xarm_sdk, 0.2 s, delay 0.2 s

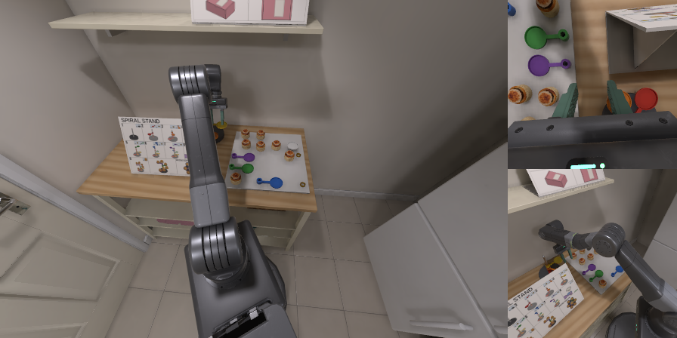R 677 -167 1051, -30 16 -94, 46 89 1, 43. Base. Head -24 50. Camera -96 -32 1578, 58 -26 -77, -41 -91 0
arm.set_servo_cartesian([677.1, -166.9, 1050.6, 179.7, -20.1, 152.8])
arm.set_gripper_position(333)
base.move(0.0, 0.0, 0.0)
head.move(-24.1, 50.0)

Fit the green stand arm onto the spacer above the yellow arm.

arm.set_servo_cartesian([636.2, -167.3, 1063.3, 179.8, -21.7, 183.4])
base.move(-0.1, 0.0, 0.0)
head.move(-24.2, 49.9)
